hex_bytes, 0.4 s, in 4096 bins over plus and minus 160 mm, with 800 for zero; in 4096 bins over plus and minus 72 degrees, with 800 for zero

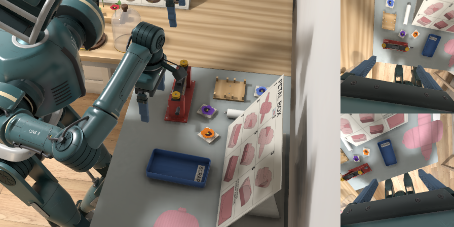R -69 938 930, 0 100 0, -31 0 -95, 110. L -1 924 1299, 7 100 -6, -24 -4 -97, 110. Base. Camera 1305, -2 73 69, 100 3 0

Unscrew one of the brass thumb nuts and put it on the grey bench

8008008008008008000007834E18FE79183A7E6000800800800
